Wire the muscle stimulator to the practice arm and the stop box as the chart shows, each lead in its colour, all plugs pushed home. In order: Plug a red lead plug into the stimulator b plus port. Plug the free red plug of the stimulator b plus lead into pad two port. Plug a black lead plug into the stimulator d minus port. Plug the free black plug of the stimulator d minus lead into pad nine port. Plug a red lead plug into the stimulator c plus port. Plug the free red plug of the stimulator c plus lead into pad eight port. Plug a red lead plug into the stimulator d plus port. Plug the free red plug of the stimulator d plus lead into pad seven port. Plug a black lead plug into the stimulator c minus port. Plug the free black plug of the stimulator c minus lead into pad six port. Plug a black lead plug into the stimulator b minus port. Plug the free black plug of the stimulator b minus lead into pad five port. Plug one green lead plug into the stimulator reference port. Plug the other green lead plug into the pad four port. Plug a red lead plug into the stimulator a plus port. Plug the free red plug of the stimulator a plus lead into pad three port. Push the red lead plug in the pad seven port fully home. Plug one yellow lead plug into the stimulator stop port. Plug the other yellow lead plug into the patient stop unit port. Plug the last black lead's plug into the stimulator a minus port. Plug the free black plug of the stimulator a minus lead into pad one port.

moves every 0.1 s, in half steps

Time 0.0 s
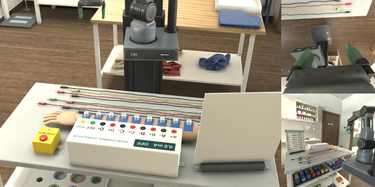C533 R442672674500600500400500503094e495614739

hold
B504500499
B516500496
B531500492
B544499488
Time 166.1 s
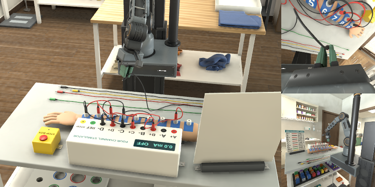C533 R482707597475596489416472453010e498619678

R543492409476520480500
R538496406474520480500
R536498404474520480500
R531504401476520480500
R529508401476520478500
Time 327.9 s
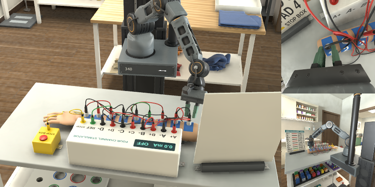C533 R548734561482584449406500534020e526645650

hold
R500498500
R501480506
R505458515
R509436527
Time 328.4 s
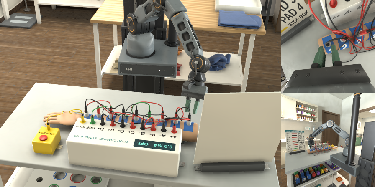C533 R549728563482584448406500534020e526642652

R513422536
R516418544
R518424554502500502540
R521432561502500502540
R524440565500500500540
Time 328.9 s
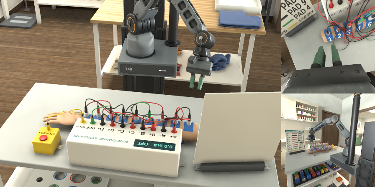C533 R554707577482584449406500534021e523629666

R521452561500500500540
R518464556500500500540
R516476542500502500535
R511486529
R504494513
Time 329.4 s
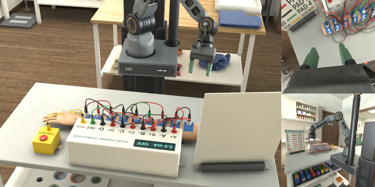C533 R558700589481584448406500534064e521623676

hold
hold
hold
hold
hold
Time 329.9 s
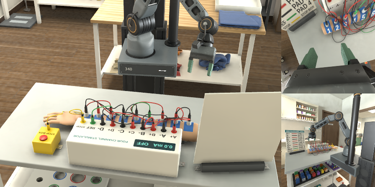C533 R558700589481584449406500535069e521623677

hold
hold
hold
hold
hold
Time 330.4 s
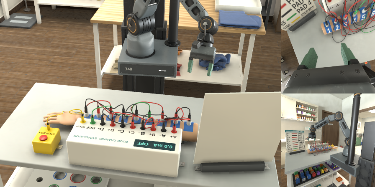C533 R558700589481584449406500534069e521623677

done
